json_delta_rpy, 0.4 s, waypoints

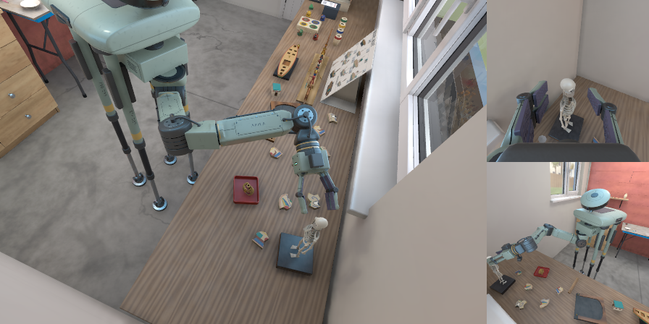R 935 -53 1064, 74 -54 -41, -59 -81 0, 70. Base. Camera 955 -462 1682, -34 48 -81, 73 68 10

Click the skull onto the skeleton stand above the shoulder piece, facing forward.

{"arm": {"position": {"x": -71.8, "y": 54.2, "z": 19.9}, "rotation": {"roll": 4.5, "pitch": 6.2, "yaw": 0.4}, "grip": 0.67}, "base": {"forward": -0.2, "left": 0.1, "turn_left": 0.0}}
